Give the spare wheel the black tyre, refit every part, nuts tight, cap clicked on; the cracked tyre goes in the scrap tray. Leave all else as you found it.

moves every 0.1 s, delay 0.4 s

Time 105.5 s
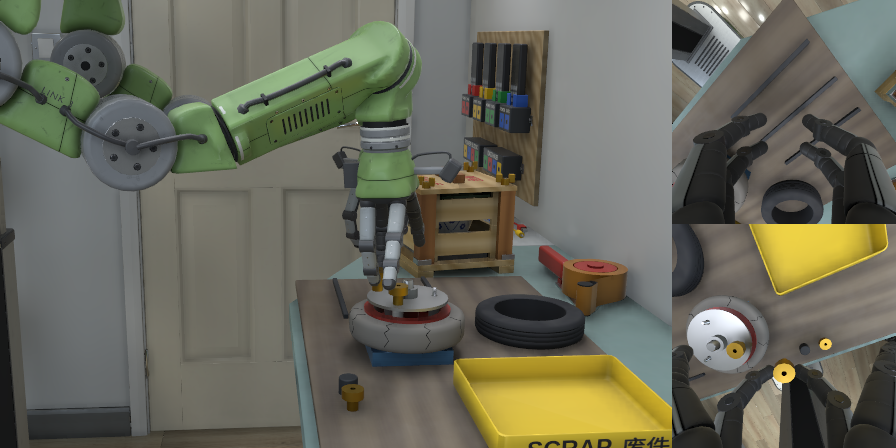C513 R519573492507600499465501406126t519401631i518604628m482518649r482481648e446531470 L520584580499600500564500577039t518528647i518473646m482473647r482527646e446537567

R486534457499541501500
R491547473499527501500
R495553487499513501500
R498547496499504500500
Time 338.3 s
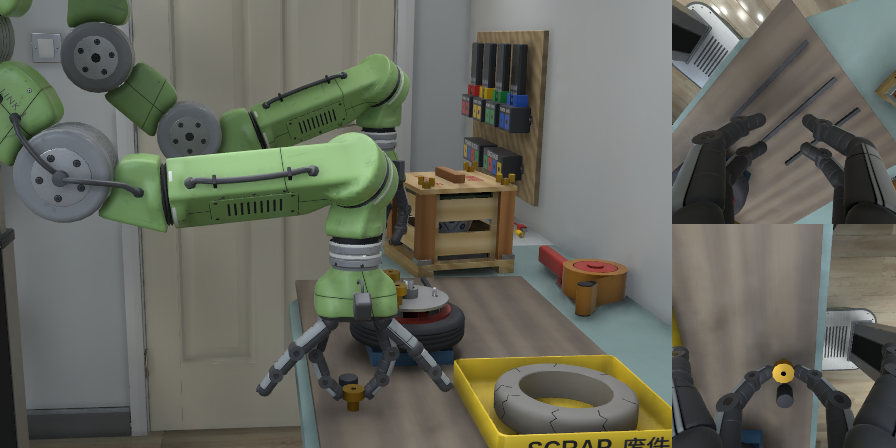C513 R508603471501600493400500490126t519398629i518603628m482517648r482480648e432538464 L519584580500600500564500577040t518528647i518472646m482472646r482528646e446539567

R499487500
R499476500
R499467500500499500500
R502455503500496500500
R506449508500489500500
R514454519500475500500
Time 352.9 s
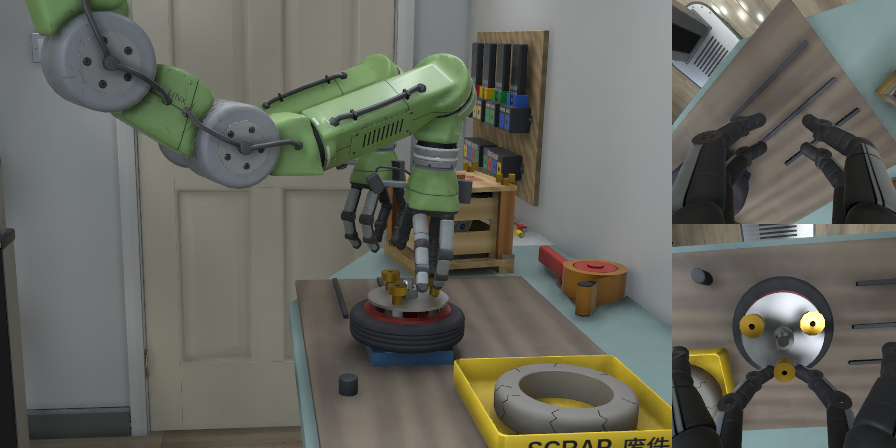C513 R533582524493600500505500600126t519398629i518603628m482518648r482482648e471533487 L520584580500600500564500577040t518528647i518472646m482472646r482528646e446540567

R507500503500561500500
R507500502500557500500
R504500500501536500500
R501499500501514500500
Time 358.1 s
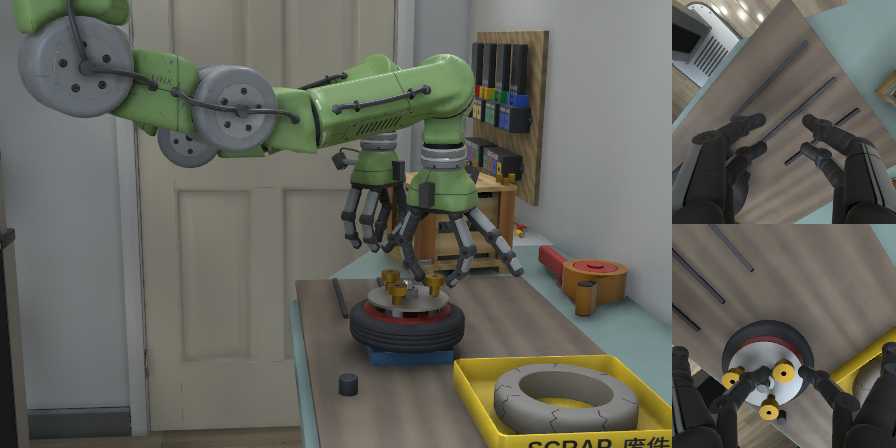C513 R540582527504600506581501441126t519398629i518603628m482524646r482475647e470522486 L520584580500600500564500577040t518528647i518472646m482472646r482528646e446540567

Rm500493500r500507500
Rm500494499r500508499
Rm500492499r500508500
Rm500491498
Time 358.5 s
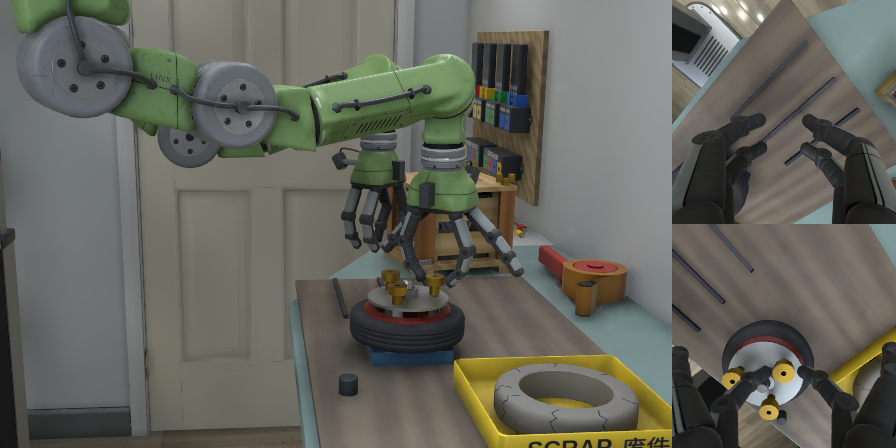C513 R540582527504600506581501441126t519398629i518603628m482522647r482479647e470522486 L520584580500600500564500577040t518528647i518472646m482472646r482528646e446540567

Rm500490498r500510498
Rm500489497r500512496
Rm500488496e499496500
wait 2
R501500497500524499500
R503500494500548500500
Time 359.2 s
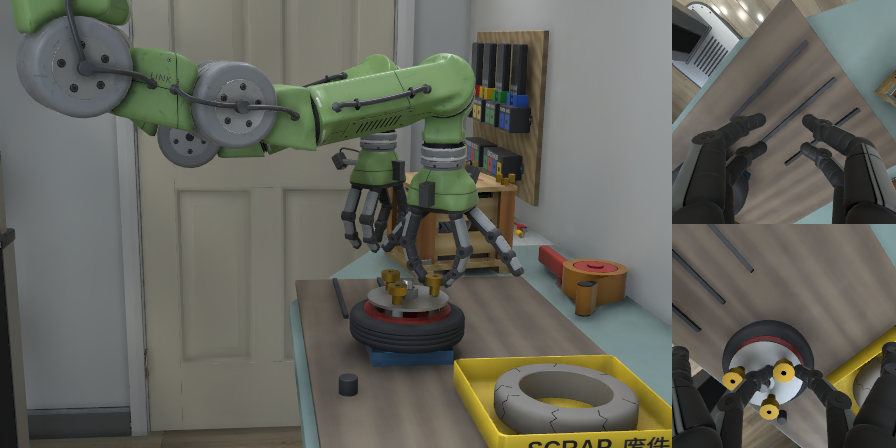C513 R540582527503600506580501441126t519398629i518603628m482518648r482481648e470522486 L520584580500600500564500577040t518528647i518472646m482472646r482528646e446540567

R503500492500560500500
R502500491499560500500
R500500491499561500500
R498500491500561500500
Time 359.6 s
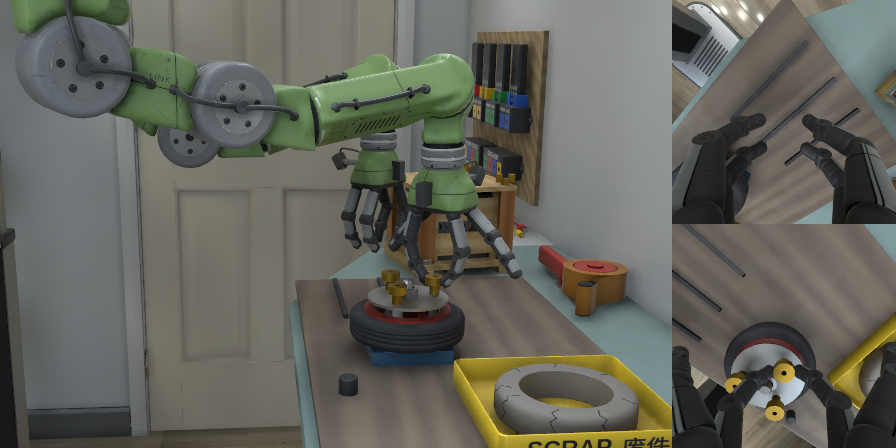C513 R541582527505600505566500425126t519398629i518603628m482518648r482481648e470522486 L520584580500600500564500577040t518528647i518472646m482472646r482528646e446540567

R496500491500561500500
R495500492500560500500
R493500493499560500500
R492499495499561500500
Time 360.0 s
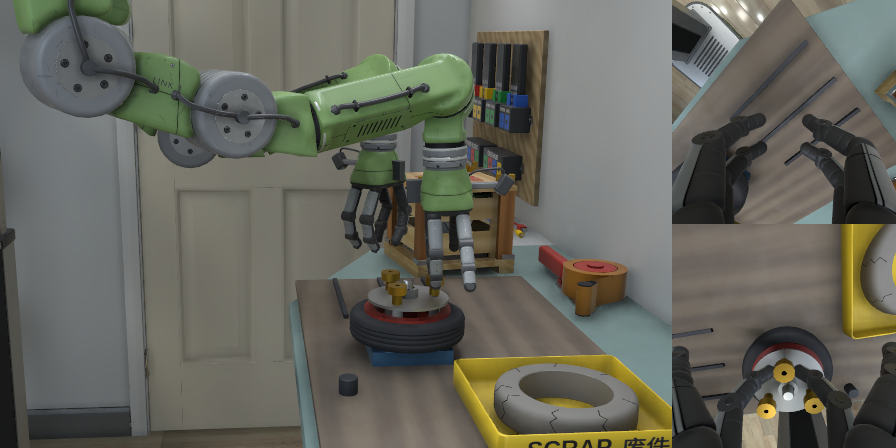C513 R542582523507600499485500401126t519398629i518603628m482518648r482481648e470524486 L520584580500600500564500577040t518528647i518472646m482472646r482528646e446540567

R492500497499561500500
R491500498500560500500
R491499500500560500500
R491500502500561501500
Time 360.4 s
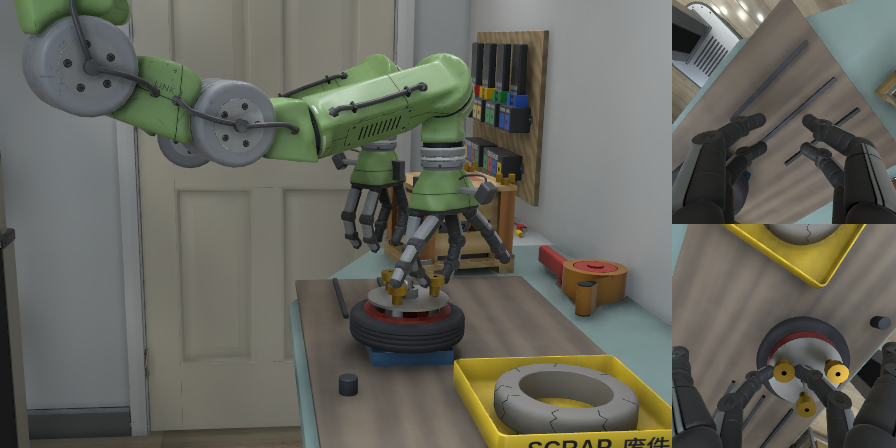C513 R539582520504600494415500447126t519398629i518603628m482518648r482481648e470527486 L520584580500600500564500577040t518528647i518472646m482472646r482528646e446540567

R492500504500561501500
R493499505500561500500
R494499506500560500500
R495500507500561501500
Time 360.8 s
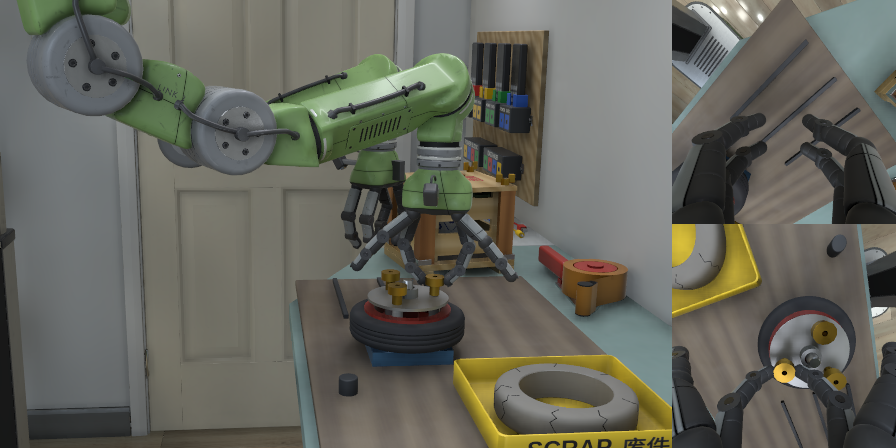C513 R536583520498600493405500531126t519398629i518603628m482518648r482482648e470529486 L520584580500600500564500577040t518528647i518472646m482472646r482528646e446540567

R498500508500561501500
R499499508500561500500
R501499507500560500500
R503500507500560500500
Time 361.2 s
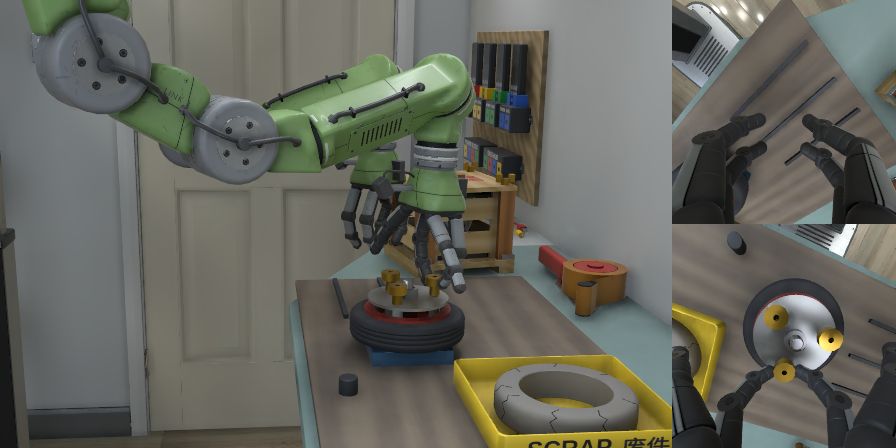C513 R533583522494600497462500593126t519398629i518603628m482518648r482482648e470532487 L520584580500600500564500577040t518528647i518472646m482472646r482528646e446540567

R504499506500561500500
R505499505500561500500
R507499503500561500500
R507499502500557500500
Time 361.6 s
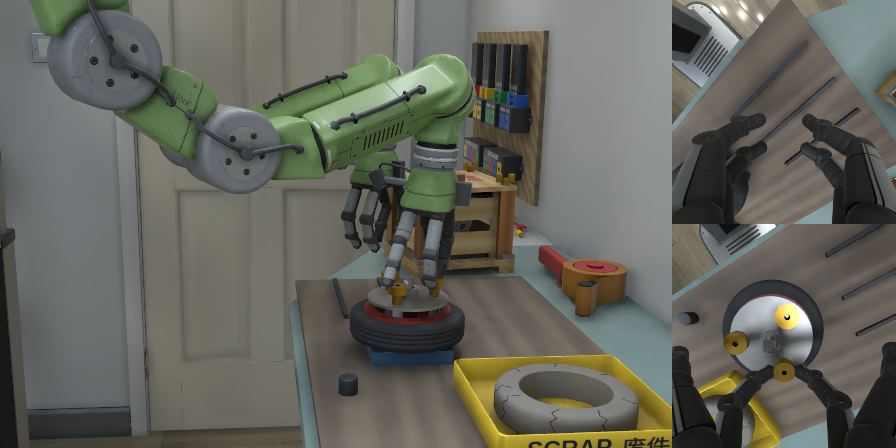C513 R533583526494600503546500589126t519398629i518603628m482518648r482482648e471534487 L520584580500600500564500577040t518528647i518472646m482472646r482528646e446540567

R504500500501537500500
hold
hold
R499499500
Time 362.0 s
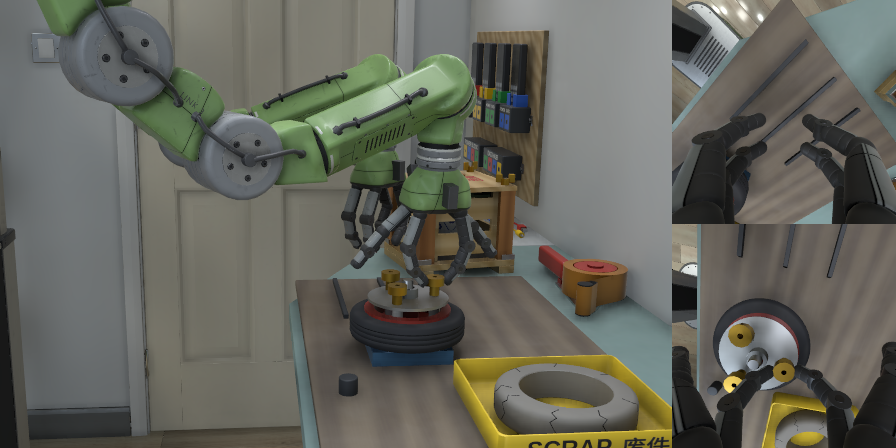C513 R536583528498600506598501522126t519398629i518603628m482518648r482481648e471536487 L520584580500600500564500577040t518528647i518472646m482472646r482528646e446540567

Rm500506500r500494500
Rm500507500r500493500
Rm500507499r500493499
Rm500505500r500492500
Rm500500501r500491500
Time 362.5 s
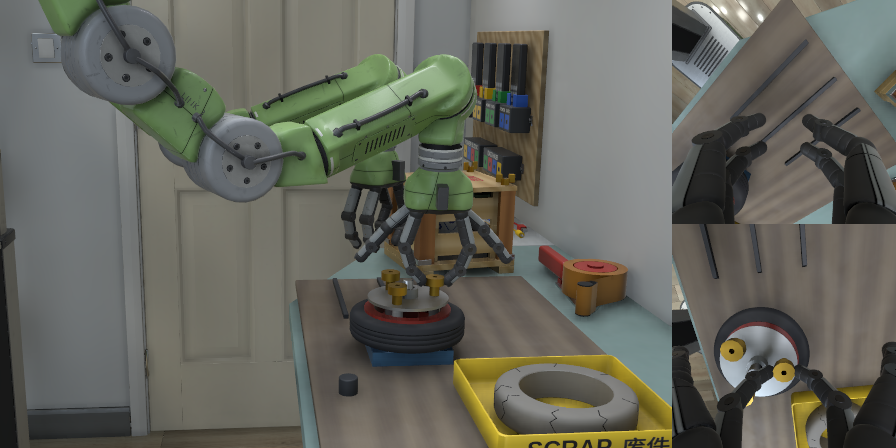C513 R537583528500600507600501500126t519398629i518603628m482518648r482481648e471537487 L520584580500600500564500577040t518528647i518472646m482472646r482528646e446540567

Rr500491502
Rr500495502
Rm500498500r500498502
Rr500501502
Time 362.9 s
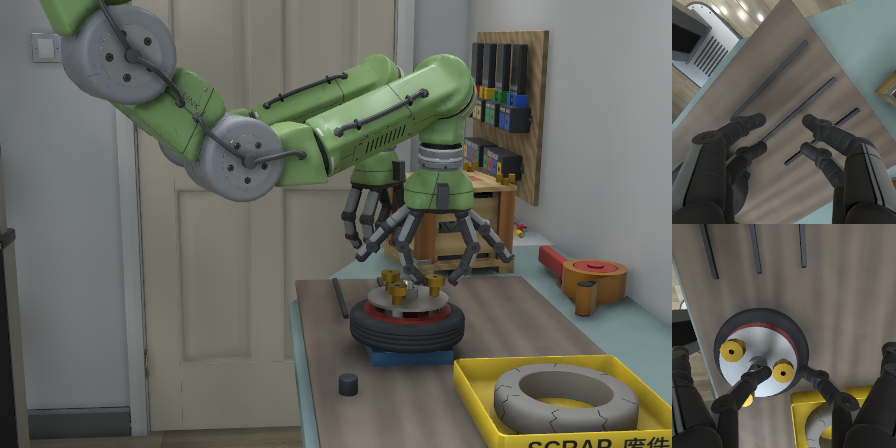C513 R538582528500600507600500500126t519398629i518603628m482525648r482476647e471537487 L520584580500600500564500577040t518528647i518472646m482472646r482528646e446540567

Rr500502501
Rr500501501
Rr500499501
Rr500496501
R498499499500496499500r500494500
R495498498500476499500r500492500
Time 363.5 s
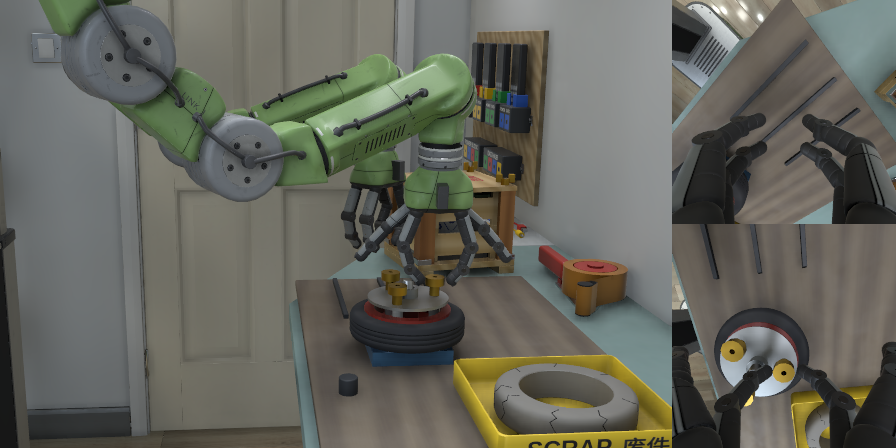C513 R537582528499600507600501500126t519398629i518603628m482523648r482478648e472537487 L520584580500600500564500577040t518528647i518472646m482472646r482528646e446540567

R492496497500454500500r500493500
R491497496500442500500r500492500
R492498494500440500500r500495500
R493499493500439500500m500501499r500502499
R495499492500439500500r500505499
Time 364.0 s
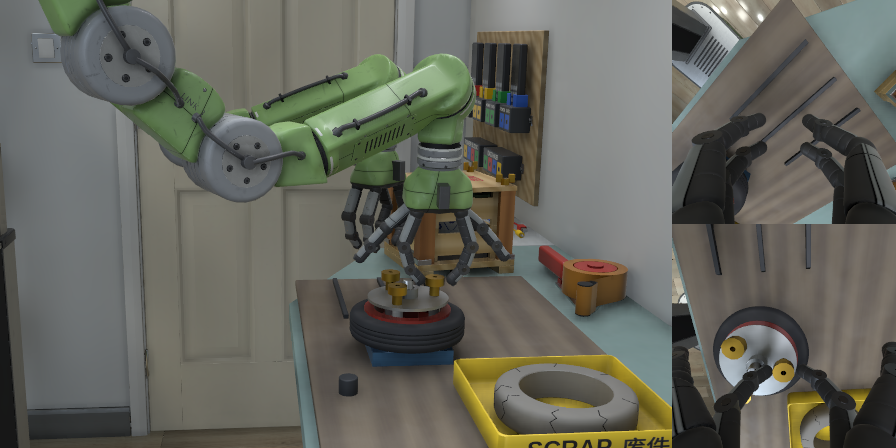C513 R537582528499600507599500513126t519398629i518603628m482523648r482477648e471537487 L520584580500600500564500577040t518528647i518472646m482472646r482528646e446540567

R497499492500439500500
R498499491500439500500m500501499
R500499491500439500500r500501499
R501500491500439500500
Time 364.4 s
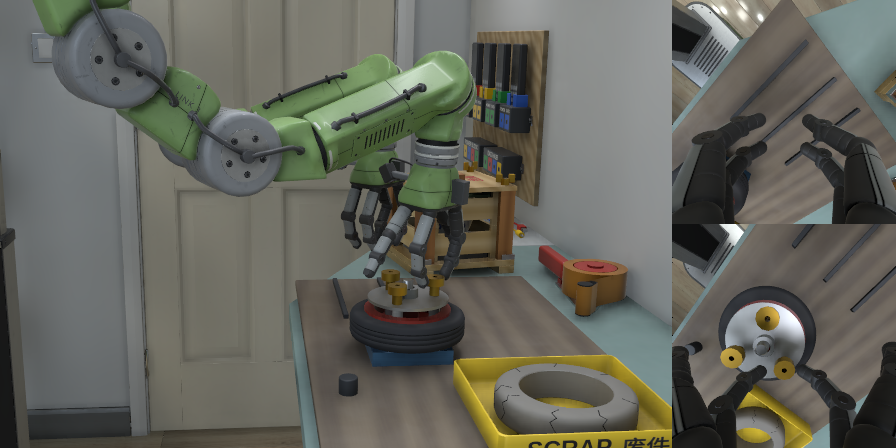C513 R534582526494600504556500583126t519398629i518603628m482523648r482471648e471535487 L520584580500600500564500577040t518528647i518472646m482472646r482528646e446540567

R503499492501439500500m500501500
R505499493501440500500
R507499494500440499500
R507500496500439499500
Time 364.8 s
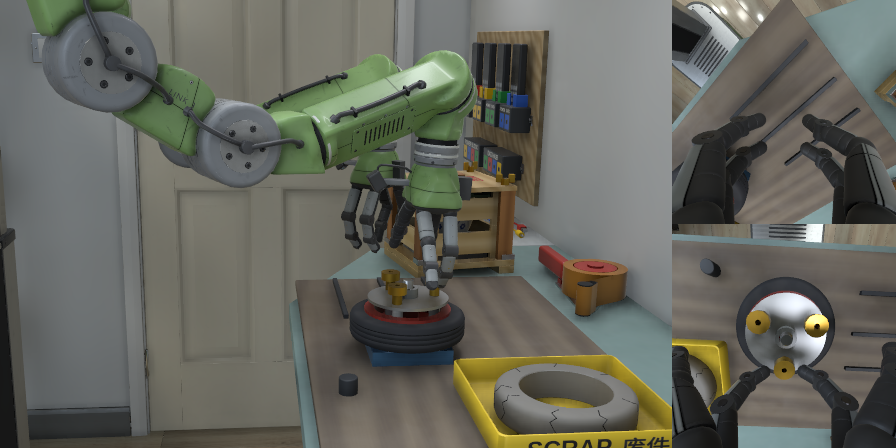C513 R533582523493600498473500596126t519398629i518603628m482524647r482475647e471532487 L520584580500600500564500577040t518528647i518472646m482472646r482528646e446540567

R507499498500439499500
R507499500500439499500
R506500502500440500500
R506499503500440500500
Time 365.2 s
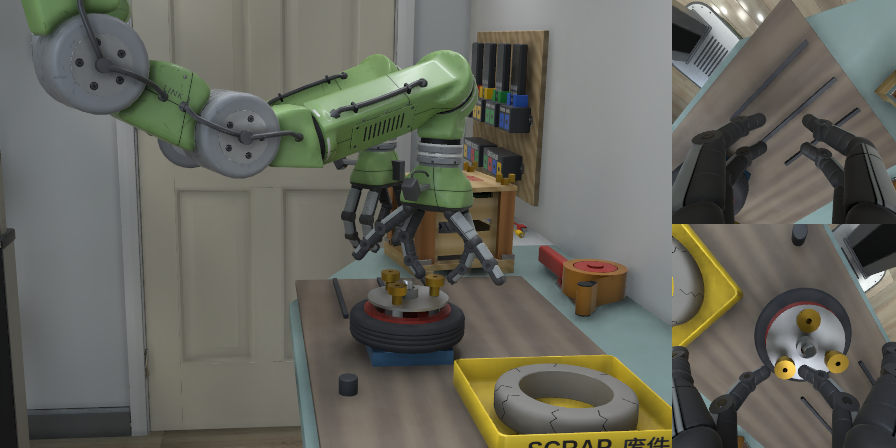C513 R536582520497600494409500542126t519398629i518603628m482524647r482475646e471530487 L520584580500600500564500577040t518528647i518472646m482472646r482528646e446540567

R506498505501440500500
R504499506501439500500
R502500507501439499500
R501500507501440499500
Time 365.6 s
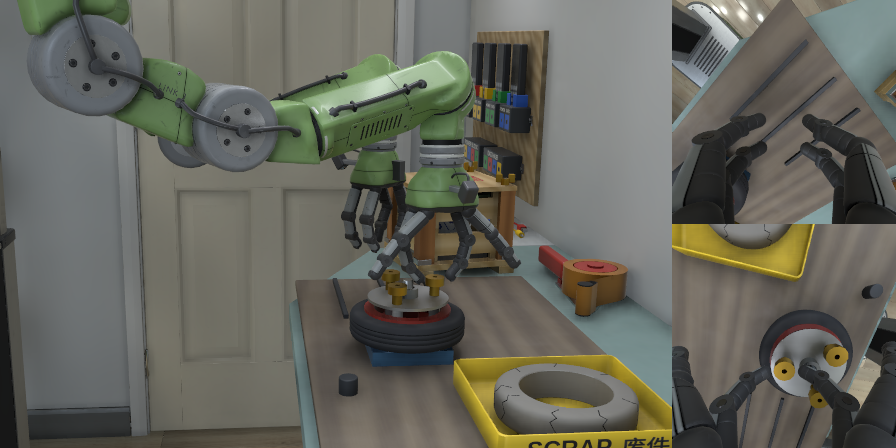C513 R539582520503600493410500457126t519398629i518603628m482524647r482475646e470528487 L520584580500600500564500577040t518528647i518472646m482472646r482528646e446540567

R499499507500440499500
R497499507500440500500
R495501507501439500500
R494502506501443500500
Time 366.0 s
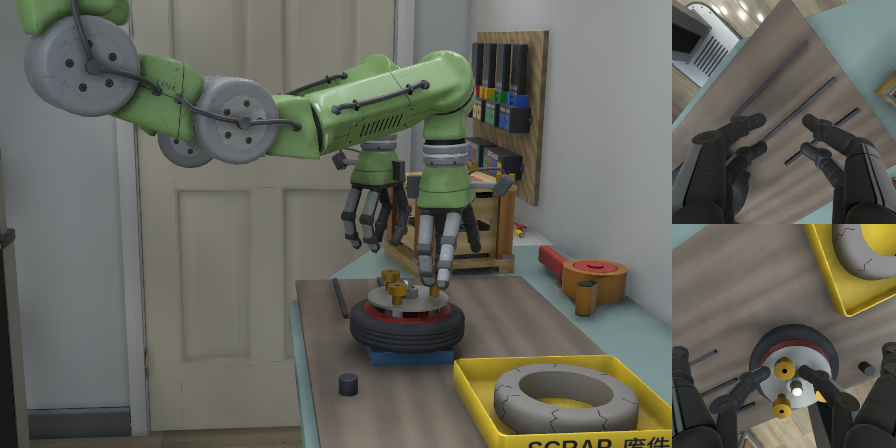C513 R541582523506600498475500403126t519398629i518603628m482524647r482475646e470526486 L520584580500600500564500577040t518528647i518472646m482472646r482528646e446540567

R496502503501463500500
R497500500500486500500
R499499499
hold
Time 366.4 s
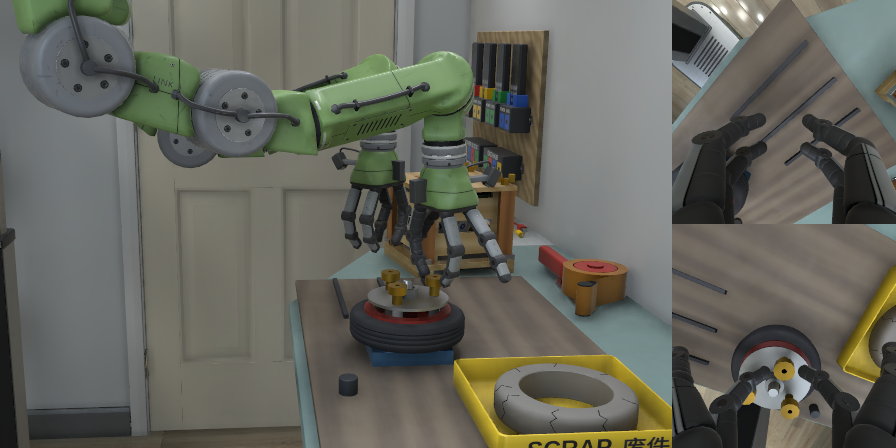C513 R541582526505600504557500418126t519398629i518603628m482524647r482475646e470524486 L520584580500600500564500577040t518528647i518472646m482472646r482528646e446540567

Rm500493500r500507500
hold
Rm500493500r500507500
Rm500494500r500507500
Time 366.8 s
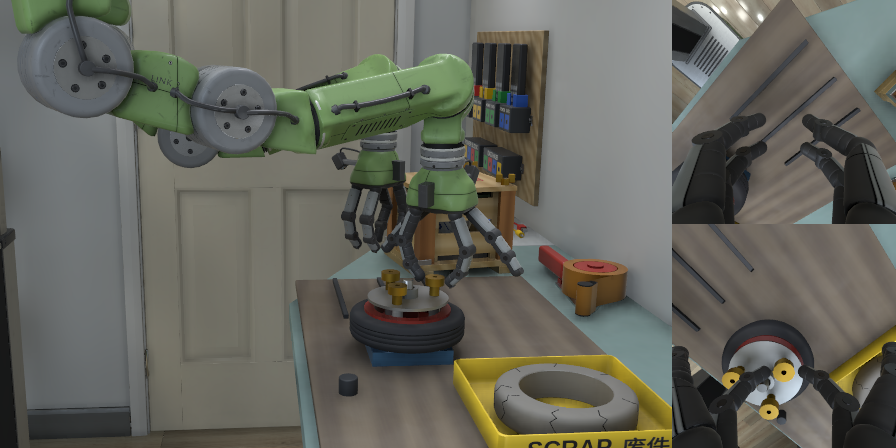C513 R540583527504600506581500441126t519398629i518603628m482524647r482475646e470523486 L520584580500600500564500577040t518528647i518472646m482472646r482528646e446540567

Rm500492499r500507500
Rm500491499r500507500
Rm500490498r500508499
Rm500488496
hold
Rm500488495
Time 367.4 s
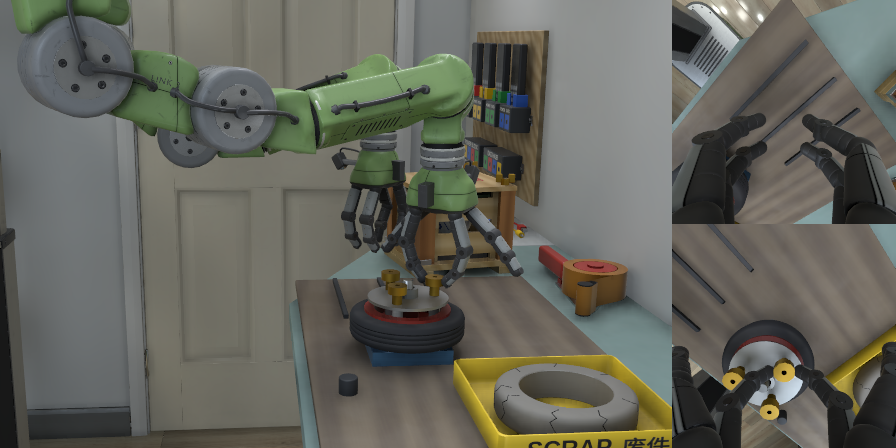C513 R540582527504600506580500441126t519398629i518603628m482519648r482480648e470523486 L520584580500600500564500577040t518528647i518472646m482472646r482528646e446540567

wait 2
R501500497500523500500
R503500494500548500500
R503499492500560500500
R502499491500561500500
R500500491499561500500
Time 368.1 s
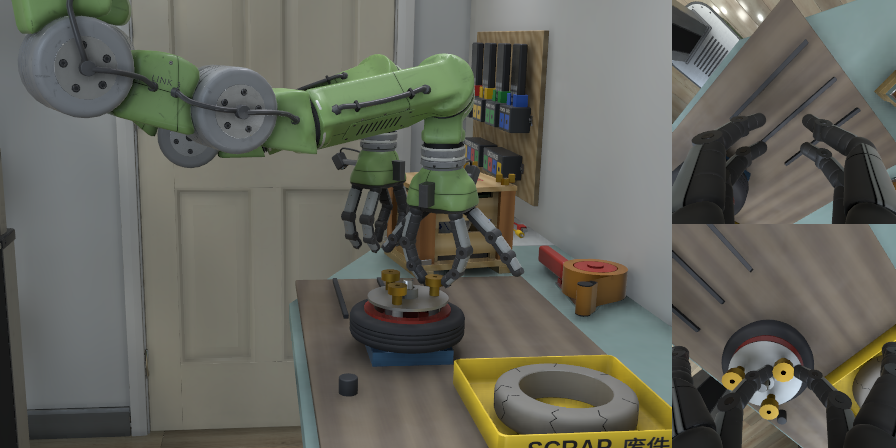C513 R540582527504600505579500439126t519398629i518603628m482517647r482480649e470523486 L520584580500600500564500577040t518528647i518472646m482472646r482528646e446540567

R498499491499561500500
R496499492499561500500
R494499492500561500500
R493499494500561500500
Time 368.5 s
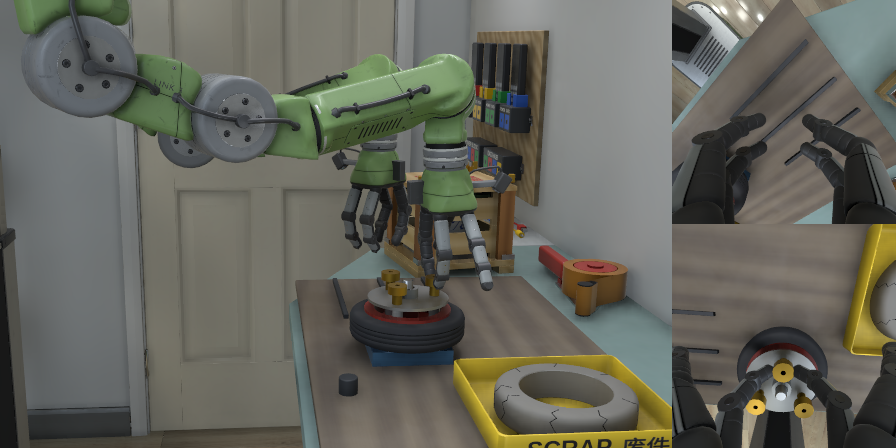C513 R542583524506600501507501400126t519398629i518603628m482517647r482480649e470525486 L520584580500600500564500577040t518528647i518472646m482472646r482528646e446540567

R492499495499561500500
R491499497499561500500
R491499499499561500500
R491499501500560500500
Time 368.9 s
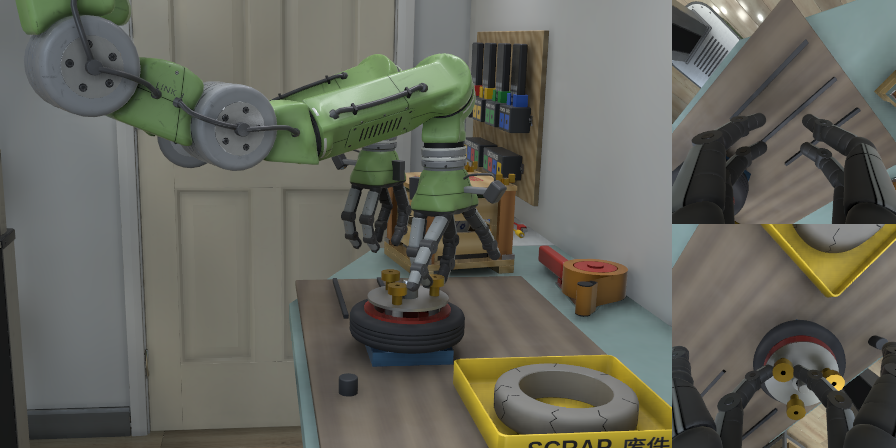C513 R540583520504600496428500430126t519398629i518603628m482517647r482480649e470528486 L520584580500600500564500577040t518528647i518472646m482472646r482528646e446540567

R492500502500560501500
R493500504500561501500
R493499505500561501500
R495499506500561500500
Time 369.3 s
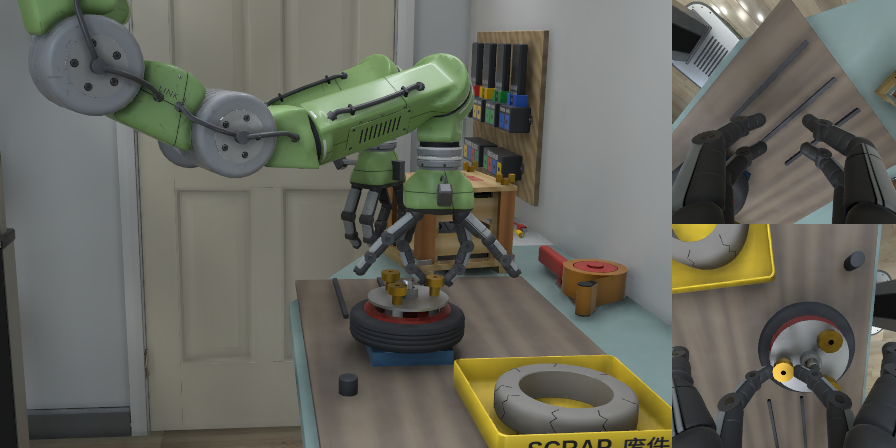C513 R536583520499600493401500510126t519398629i518603628m482517647r482480649e470530486 L520584580500600500564500577040t518528647i518472646m482472646r482528646e446540567

R497500507500560500500
R498500507500561500500
R499499507500561501500
R501499507500561501500
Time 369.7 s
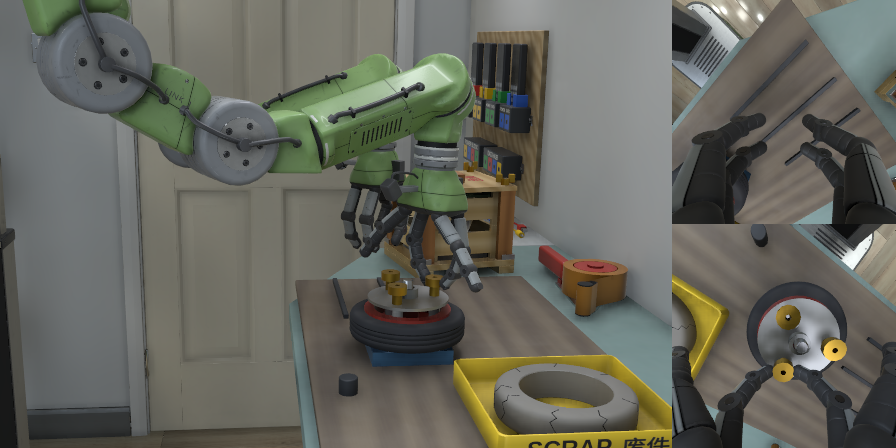C513 R533583522494600496443500582126t519398629i518603628m482517647r482480649e470532487 L520584580500600500564500577040t518528647i518472646m482472646r482528646e446540567

R503500507500561500500
R505500505500561500500
R505499504500560500500
R506499502500560500500
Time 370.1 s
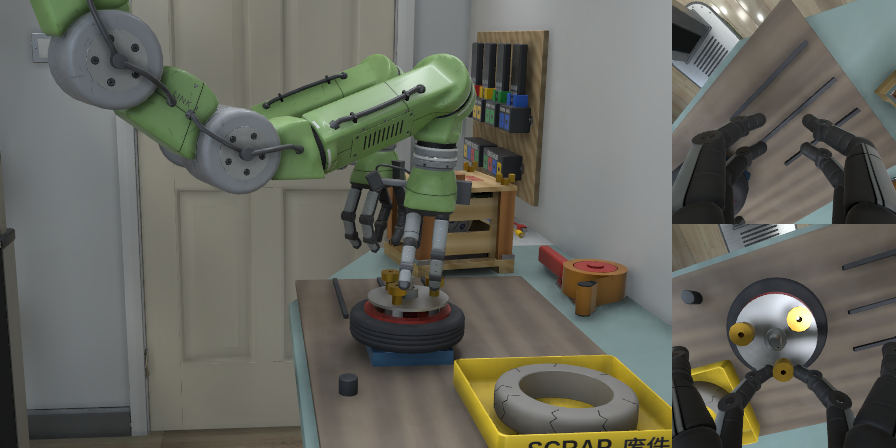C513 R533583525493600502527500596126t519398629i518603628m482517647r482480649e471535487 L520584581500600500564500577040t518528647i518472646m482472646r482528646e446540567

R507499501500557500500
R504499500501537500500
R501499499501515499500
Re500495500
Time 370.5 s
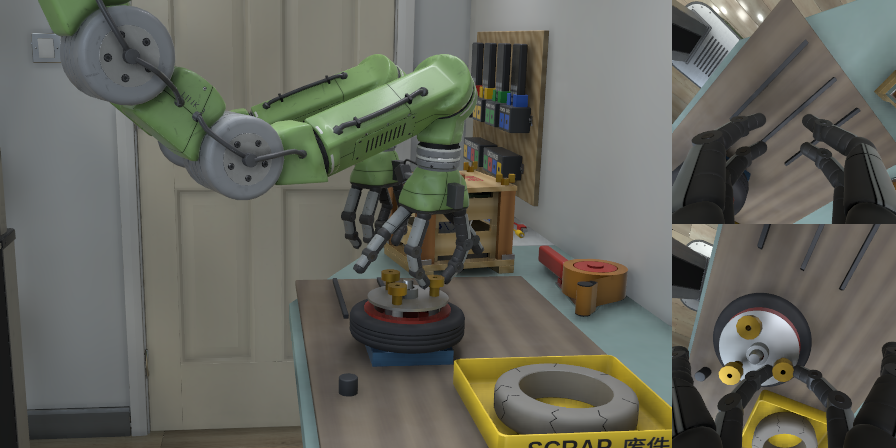C513 R536583528497600506591500542126t519398629i518603628m482517647r482480649e472536487 L520584580500600500564500577040t518528647i518472646m482472646r482528646e446540567

R498499500500500500500
hold
hold
Rm500508500r500498500
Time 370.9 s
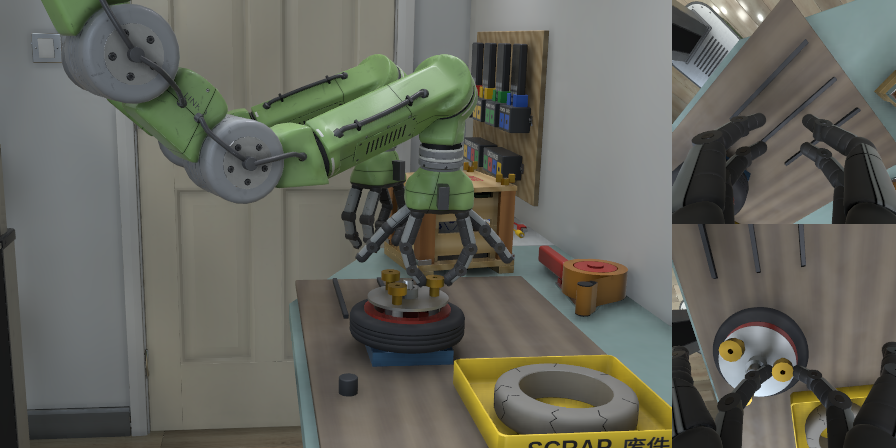C513 R538583528500600507600500499126t519398629i518603628m482516647r482480649e472537487 L520584580500600500564500577040t518528647i518472646m482472646r482528646e446540567

Rm500507499r500496500
R499499499r500495500
Rm500505500r500495500
R499500499m500502501
Rm500500501r500497501
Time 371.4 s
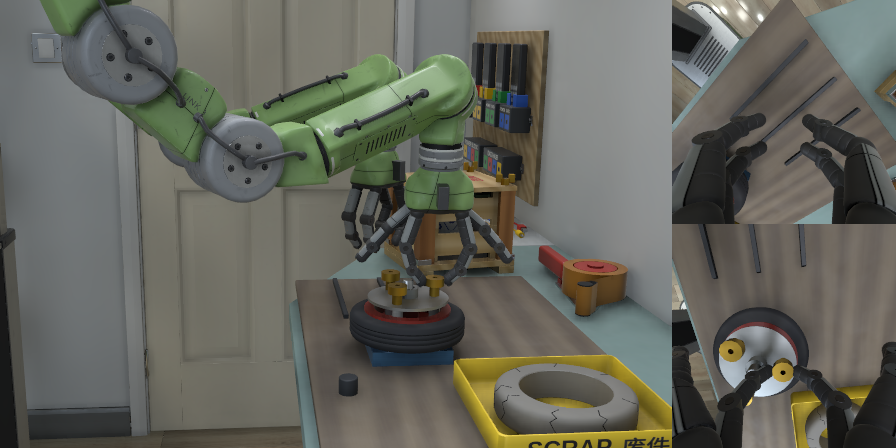C513 R538583528500600507600500500126t519398629i518603628m482518647r482480649e472537487 L520584580500600500564500577040t518528647i518472646m482472646r482528646e446540567

Rr500498502
Rr500500502
hold
Rr500501501
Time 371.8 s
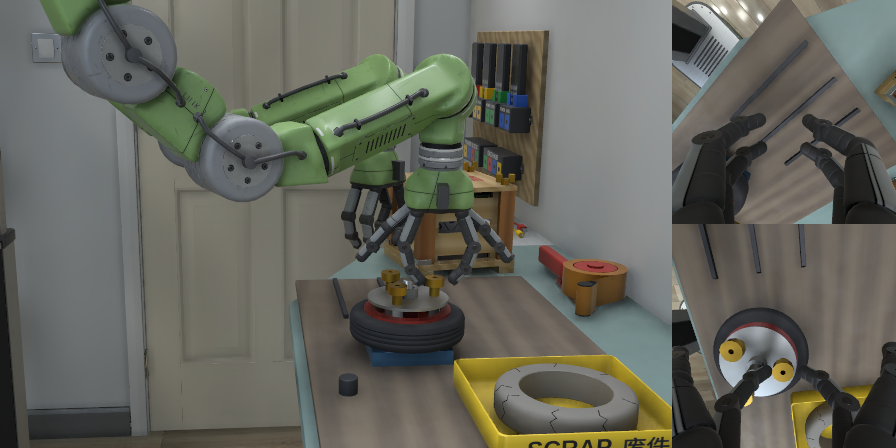C513 R538583528500600507600500500126t519398629i518603628m482525647r482477649e472537487 L520584580500600500564500577040t518528647i518472646m482472646r482528646e446540567

Rr500500499
Rr500499499
R499499499500496500500r500497498
R496497498500476499500
R492495497500454499500r500496499
R490496496500442500500r500499500
R491498495500439500500
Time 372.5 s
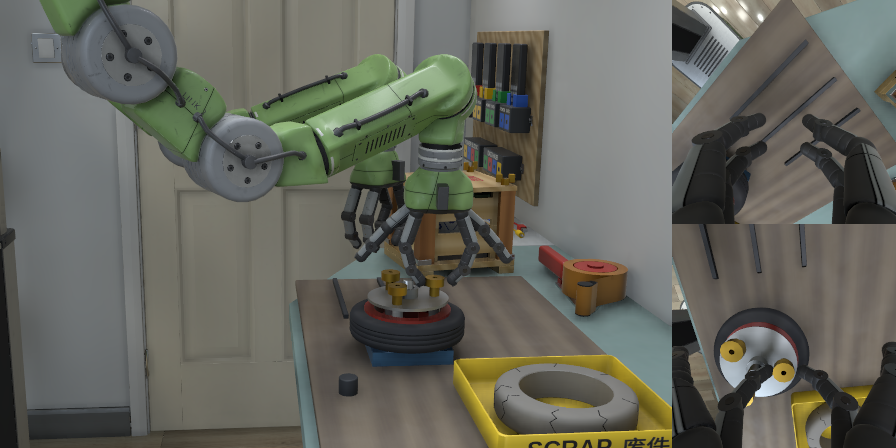C513 R537583528500600507600501500126t519398629i518603628m482524647r482479649e472537487 L520584580500600500564500577040t518528647i518472646m482472646r482528646e446540567

R494499493501439500500m500501500r500500499
R495500492500439500500
R497499491500439500500
R498499491500439500500
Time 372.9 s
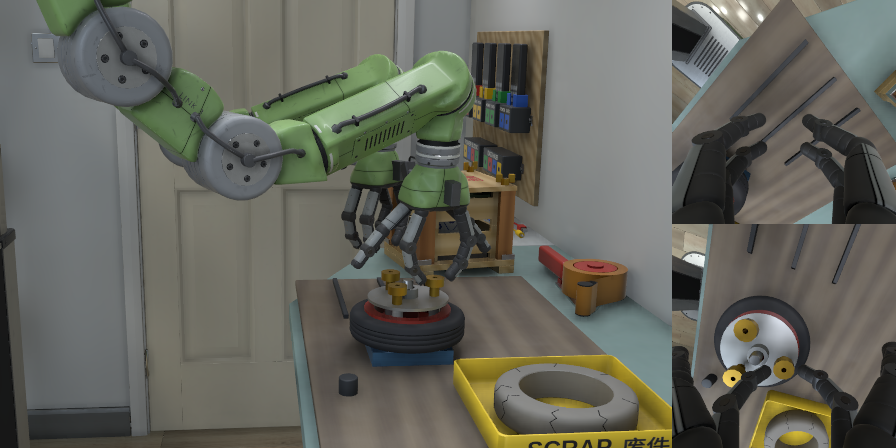C513 R535582527496600506586500551126t519398629i518603628m482524647r482476648e471536487 L520584580500600500564500577040t518528647i518472646m482472646r482528646e446540567

R500499491500440500500
R501500491500440500500
R503499492500439500500
R505499493500439500500
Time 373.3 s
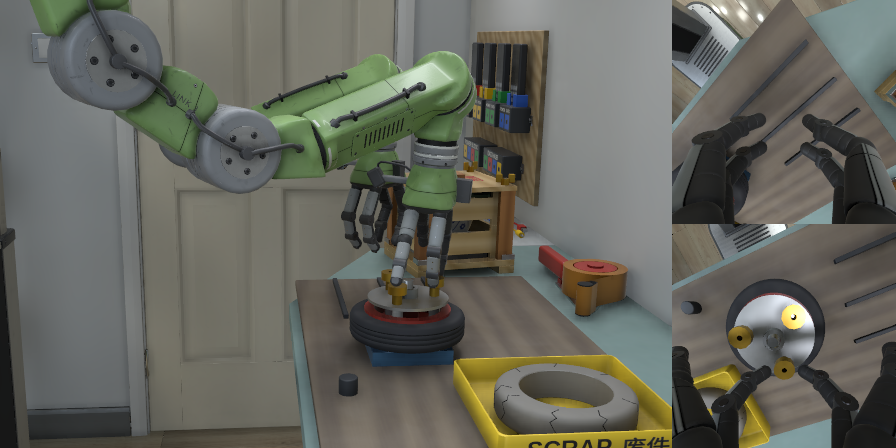C513 R533582525493600501516500599126t519398629i518603628m482524647r482476647e471534487 L520584580500600500564500577040t518528647i518472646m482472646r482528646e446540567

R506499495500439499500
R507500496501439499500
R507500498501439500500
R508499499500440500500
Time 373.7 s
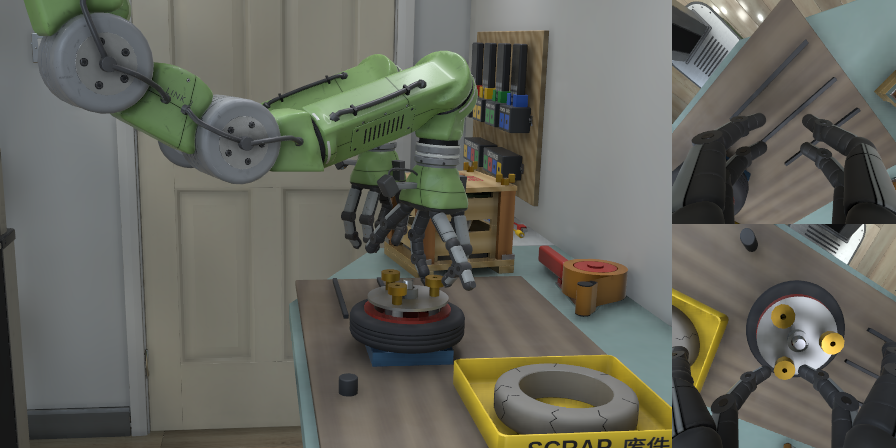C513 R534582521494600495435500576126t519398629i518603628m482524647r482476647e471531487 L520584580500600500564500577040t518528647i518472646m482472646r482528646e446540567

R507499502500440499500
R506499503500440499500
R505499505501440499500
R504499506501439500500
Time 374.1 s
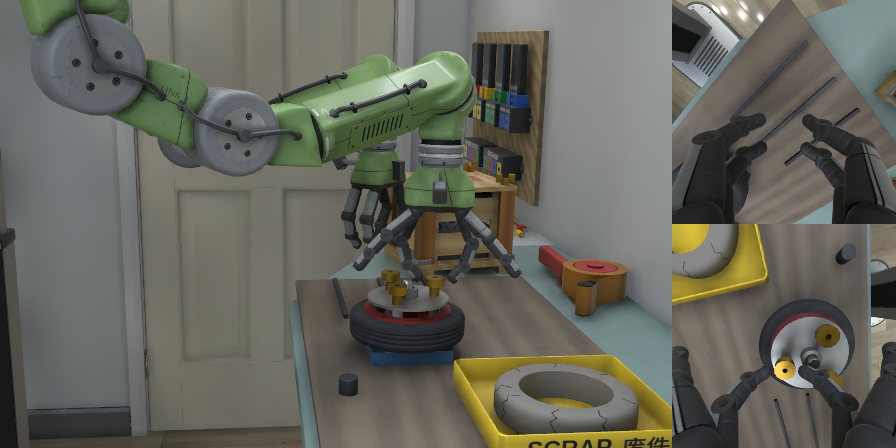C513 R537582520500600493400499499126t519398629i518603628m482524647r482476647e470529487 L520584580500600500564500577040t518528647i518472646m482472646r482528646e446540567

R502499507500439500500
R500499507500439499500
R499499508501440499500
R497500507501440500500
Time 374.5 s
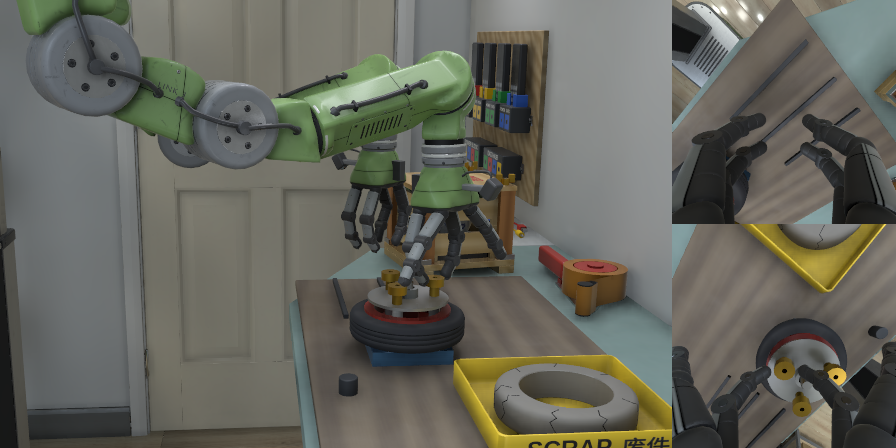C513 R541582521505600496436500423126t519398629i518603628m482524647r482476647e470527487 L520584580500600500564500577040t518528647i518472646m482472646r482528646e446540567

R495501507501439500500
R494502505501443500500
R496502503500464500500
R498500500500486500500
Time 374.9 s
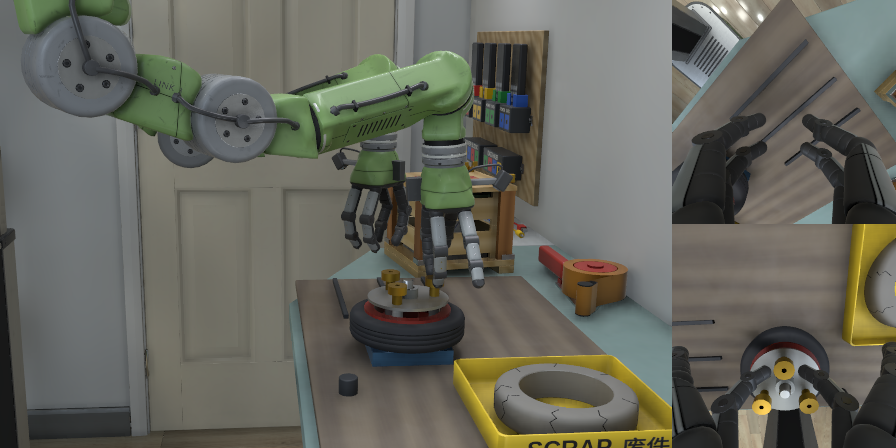C513 R541582525507600501518500402126t519398629i518603628m482524647r482476647e470525486 L520584580500600500564500577040t518528647i518472646m482472646r482528646e446540567

R499499500
hold
Rm500492499r500508500
Rm500492500
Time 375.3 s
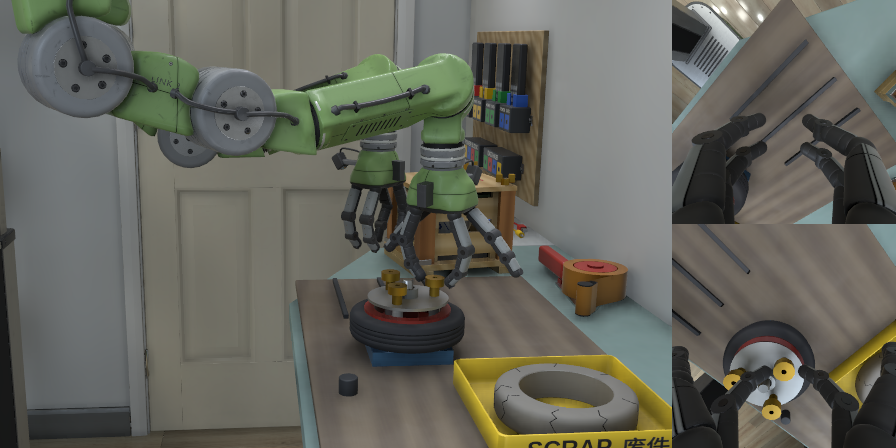C513 R540583527504600505579500439126t519398629i518603628m482524647r482476647e470523486 L520584580500600500564500577040t518528647i518472646m482472646r482528646e446540567

Rm500492499r500508499
Rm500493499r500509498
Rm500491499r500510498
hold
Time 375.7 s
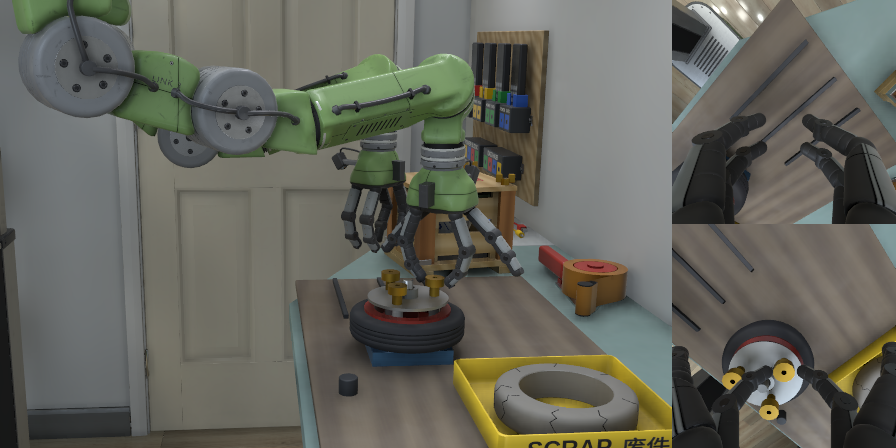C513 R540582527504600506581500441126t519398629i518603628m482521647r482479647e470523486 L520584580500600500564500577040t518528647i518472646m482472646r482528646e446540567

Rm500490498
Rm500488496
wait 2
R501500496500524500500
R503500494500548500500
R503500492500560500500
R502500491500560500500
R500500491499561500500
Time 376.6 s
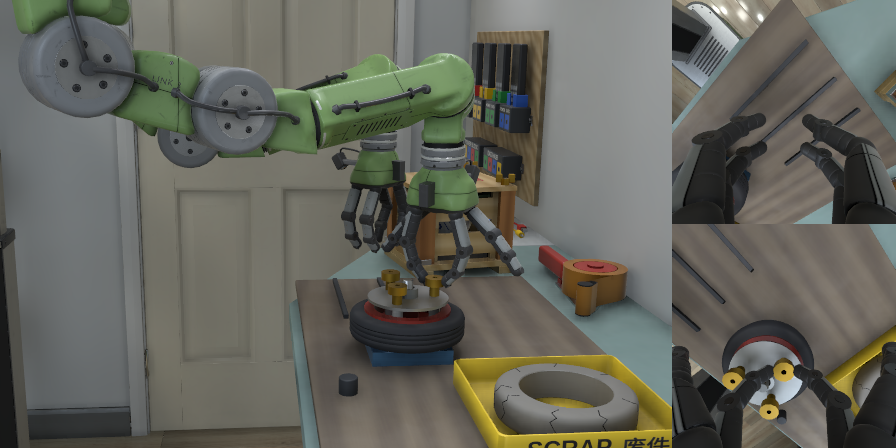C513 R540582527504600506581500441126t519398629i518603628m482518648r482481648e470523486 L520584580500600500564500577040t518528647i518472646m482472646r482528646e446540567

R498500491499561500500
R496500492499561500500
R495500492500561500500
R493500493500561500500
